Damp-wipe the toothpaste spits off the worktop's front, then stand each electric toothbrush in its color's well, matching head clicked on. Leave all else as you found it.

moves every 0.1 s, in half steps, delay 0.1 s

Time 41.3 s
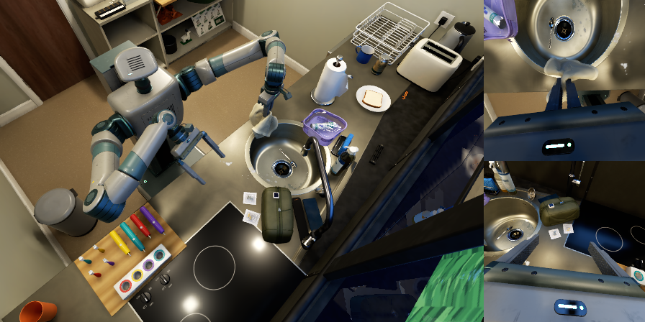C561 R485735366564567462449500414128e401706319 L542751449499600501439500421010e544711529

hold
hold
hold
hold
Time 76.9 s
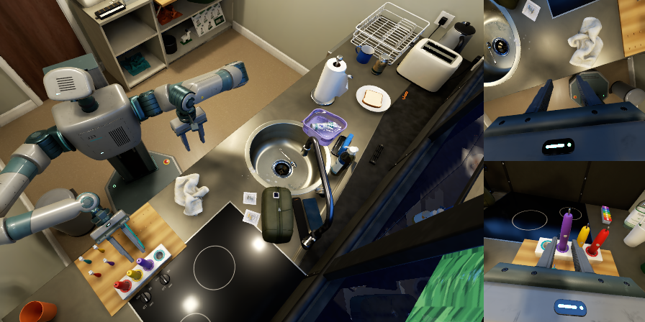C561 R415763289560555442430500428037e298712295 L464738396506600493419500441060e503704466

R472530535547500549500
R474534535550500550500
R474534537550500550500
R472530539550500550500
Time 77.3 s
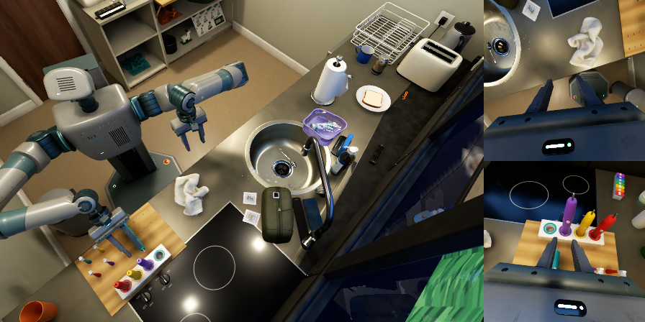C561 R411768294542581459430500428037e302705298 L464738396506600493419500441060e503704466

R472530539550500550500
R472528539550500550500
R472528539550500550500
R472526537550500550500
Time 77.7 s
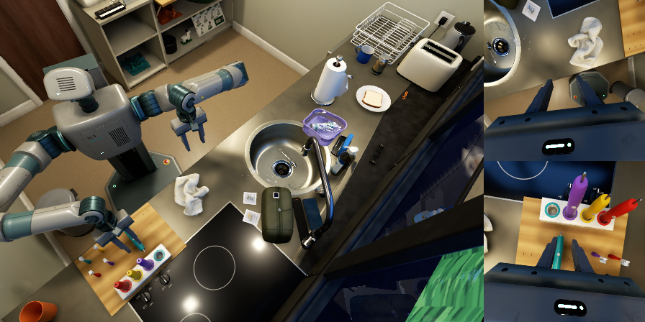C561 R408773299517597482430500428037e312704299 L464738396506600493419500441060e503704466

R472522537550500550500e586522503
R472520537550500550500e590530504
R470518538550500550500e592536506
R472516537547498547500e589542507
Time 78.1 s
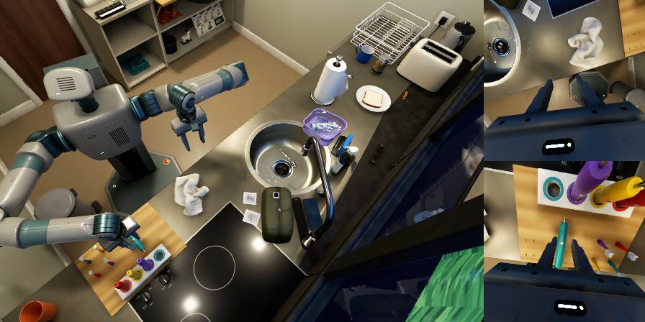C561 R404776305490599509430500428037e325708299 L464738396506600493419500441060e503703466

R481510528535498535500
hold
hold
hold
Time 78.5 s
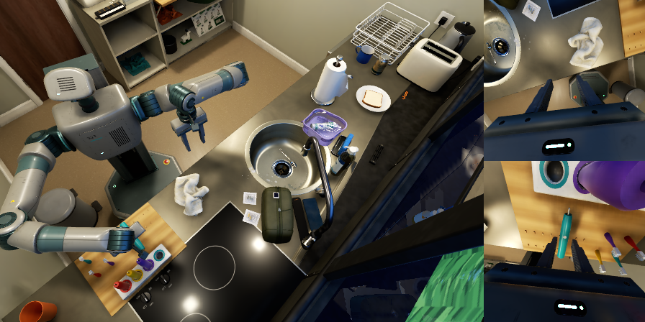C561 R402778308476594524431501428037e333712300 L464738396506600493419500441060e503703466

hold
R496500501
R496504501
R496520503
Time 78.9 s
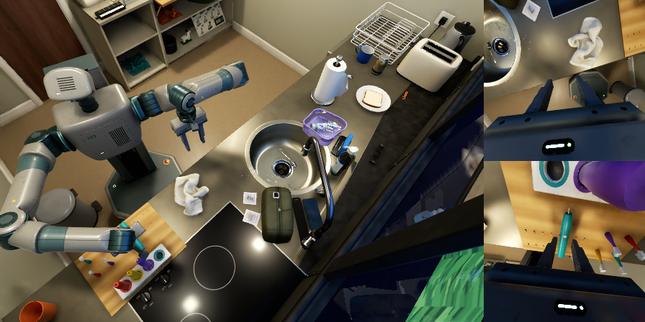C561 R401778309476594524431500428037e333712300 L464738396506600493419500441060e503703466

R498538502
R498544502
R498540500
R498526500
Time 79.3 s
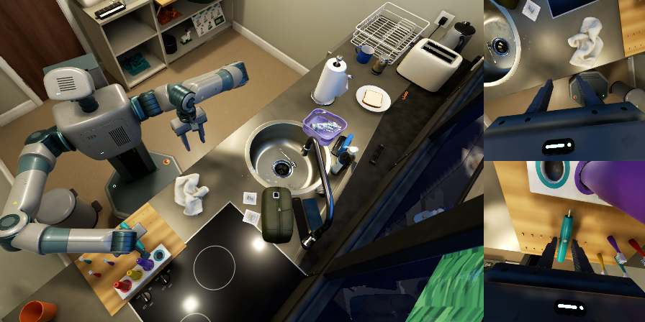C561 R401784309476594524431500428037e333716299 L464738396506600493419500441060e503703466

R498514502500502500463
hold
hold
R496498501
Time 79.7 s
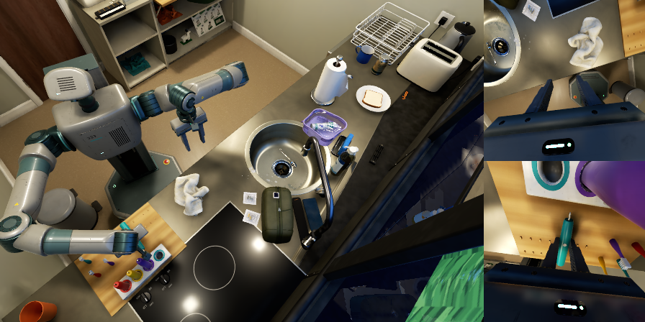C561 R402786309476594524430500428025e333717299 L464738396506600493419500441060e503703466

R496494501498500498500
R498472500495500495500
R500446500488500488500
R506430501477500476500e459442507
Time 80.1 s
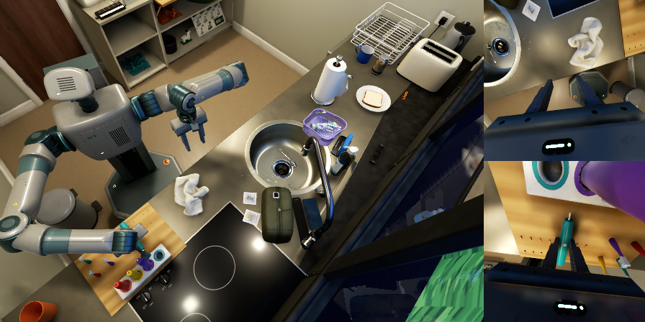C561 R402783309478595522430500428025e331715299 L464738396505600493419500441060e503703466

R510428500467500465500e441432509
R516432501460500456500
R520436500455500453500
R524440498452500450500
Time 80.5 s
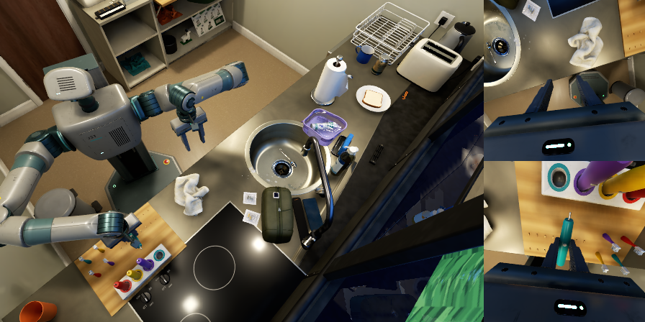C561 R404773309497600502430500429025e321704300 L464738396505600493419500441060e503703466

R528442495452500450500
R531446492452498450500
R535448490452498448500e447468511
R538454485452498448500e457476510
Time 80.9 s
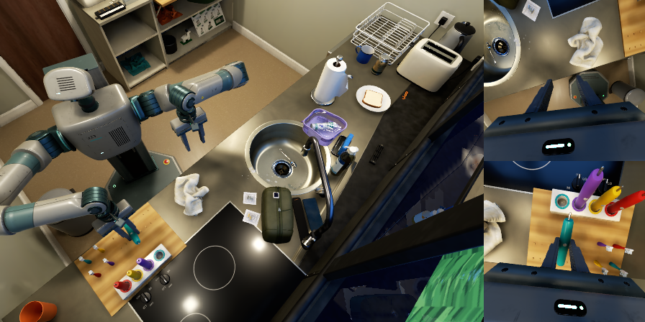C561 R409764307524594476430499429025e311697302 L464738396505600493419500441060e503703466

R542458482452500448500
R543464478452500450500
R547468477452498450500
R550470473453498451500
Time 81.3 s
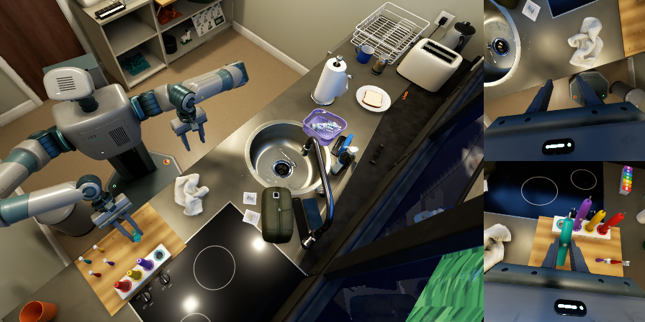C561 R416759303547575453430500429025e307696303 L464738396505600493419500441060e503703466

R552474471455498453500
R555478464460500456500
R559484457465500462500
R562492448470500467500
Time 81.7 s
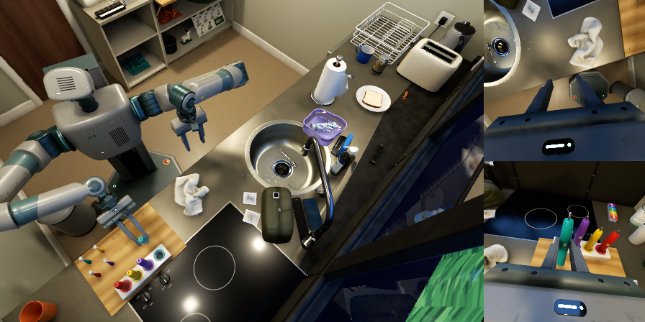C561 R425756298562550439430500429025e310703299 L464738396506600493419500441060e503703466

R561498444475498474500
R543500456482498481500
R524498475e513524494
R506496491495500495500
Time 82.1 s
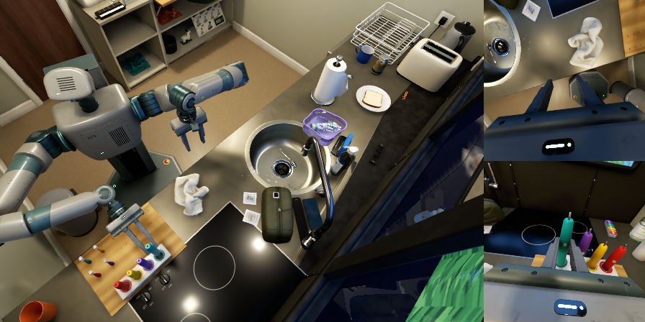C561 R433756290567535435431500428025e314711297 L464738396506600493419500441060e503703466

hold
hold
R498498500
hold
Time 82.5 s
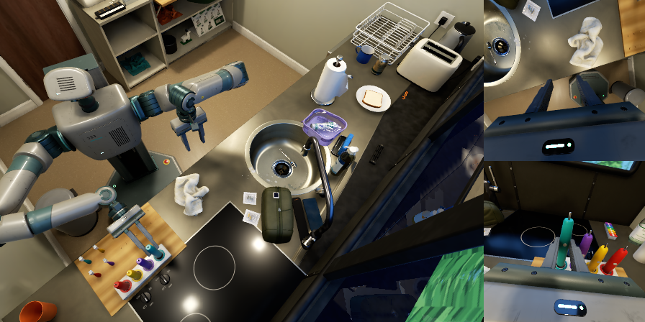C561 R433756290568534435430500428025e315710297 L464738396506600493419500441060e503703466

R500506500
R500512500
R500526500
R498534498
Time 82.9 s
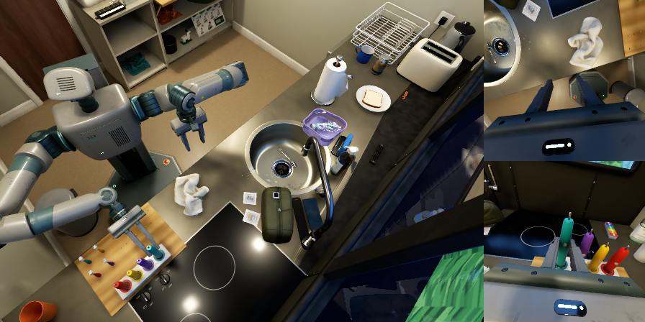C561 R434758290568534435430500428025e315711297 L464738396506600493419500441060e503704466

R496540499
R496538501
R498526500
R498512502500500500512
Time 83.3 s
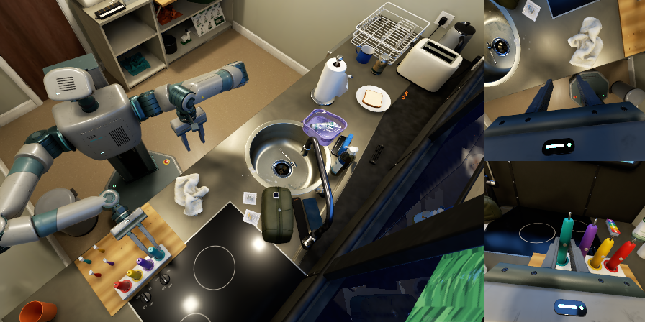C561 R434764290568534435430500428025e316716295 L464738396506600493419500441060e503704466

hold
hold
hold
R492498503502500502500
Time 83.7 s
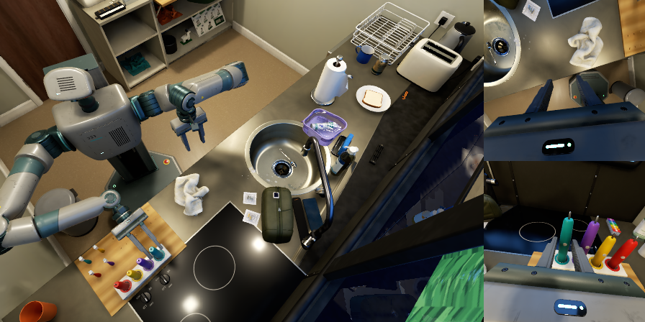C561 R434764290567534435430500428037e317716295 L464738396506600493419500441060e503703466

R473490521508500509500
R452480539517500517495
R433478544525500528500
R423484536533500535500
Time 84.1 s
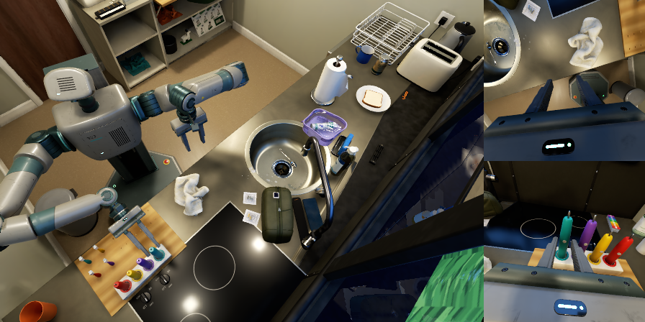C561 R428762294565543437430500428032e313710297 L464738396505600493419500441060e503704466

R415496513540500542500
R411504489545500547500
R408510474549500548500
R407510468550500550500e444468516
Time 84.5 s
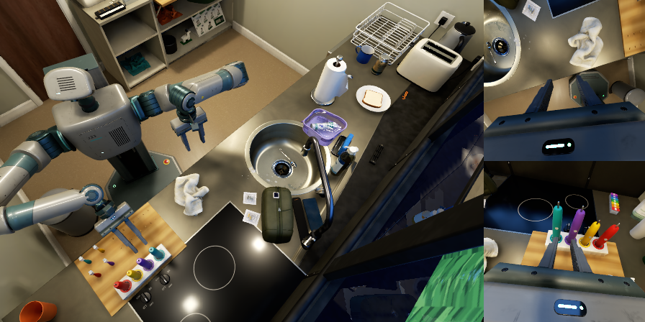C561 R415763294551570449430499428032e302701300 L464738396505600493419500441060e503704466

R405510468551500550500e461480511
R405508468551500550500
R403508470551500550500
R403508470550500552500
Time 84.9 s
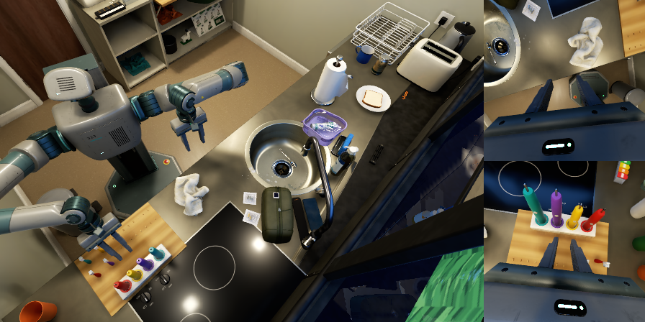C561 R401764288529591471430500429032e296699301 L464738396506600493419500441060e503704466

R403506470550500552500
R408502472548500550500
R432500482535498536500
hold
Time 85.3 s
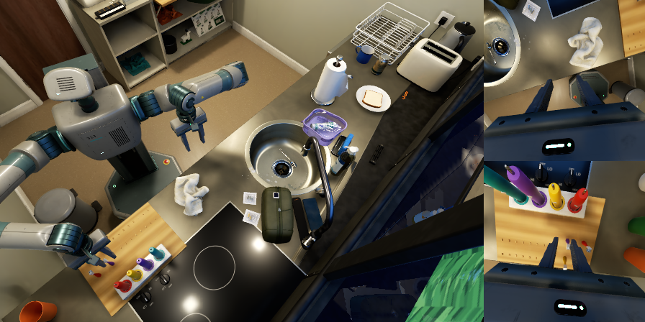C561 R387765283504600496430500428032e300701300 L464738396506600493419500441060e503704466

R482498499508500509500
hold
hold
R498498500500500500500
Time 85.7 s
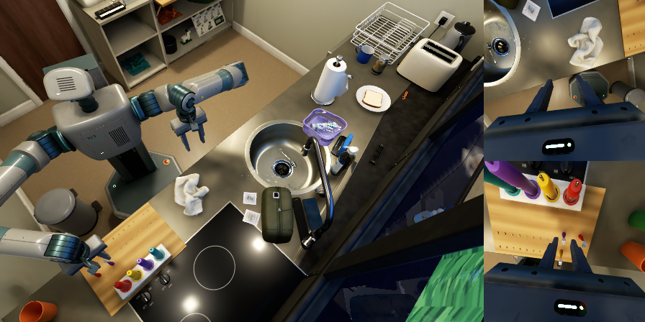C561 R385765283500600500430500428032e301701300 L464738396506600493419500441060e503703466

hold
hold
R498534502e503514493
R499570504e502528487
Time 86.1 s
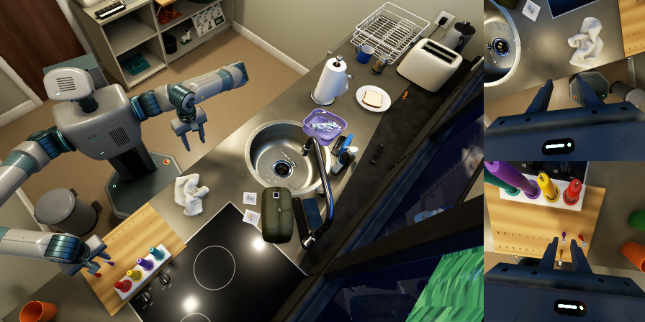C561 R385766283500600500430500428032e301702300 L464738396506600493419500441060e503704466

R497602505e501542482
R499608504e500550480
R496590503e503542483
R498562502
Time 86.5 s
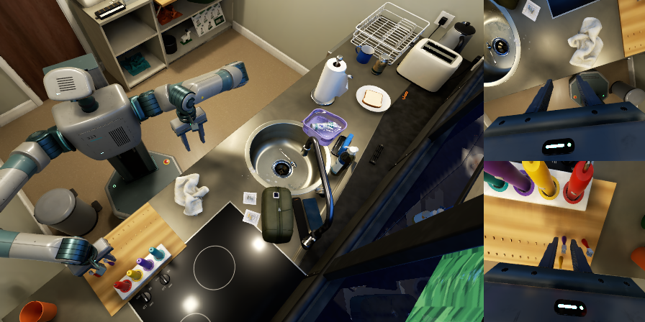C561 R385782283500600500430500428032e301708297 L464738396506600493419500441060e503703466

R496534503
hold
R498504502
hold
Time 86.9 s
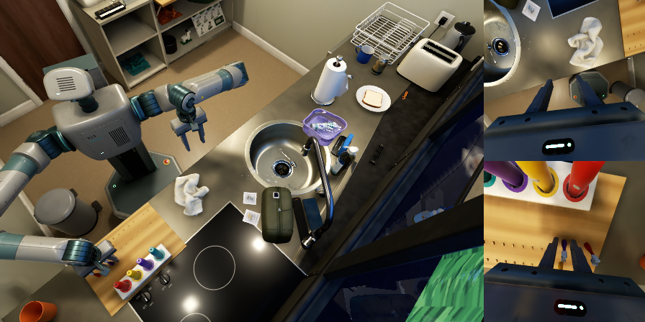C561 R385786284500600500430500428032e301710296 L464738396506600493419500441060e503703466

R498498502500500500468
hold
hold
R498498500
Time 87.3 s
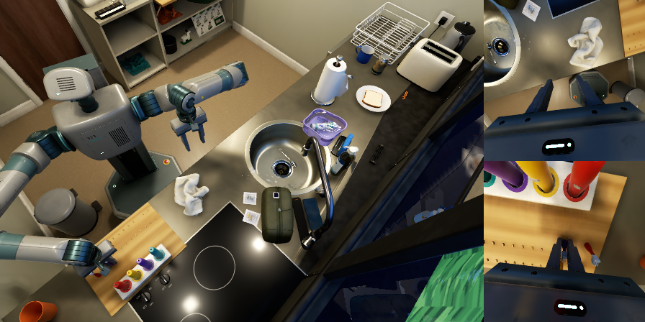C561 R385786284500600500430500428014e301710296 L464738396506600493419500441060e503703466

R498494500
R498468500
R500436502
R509410505
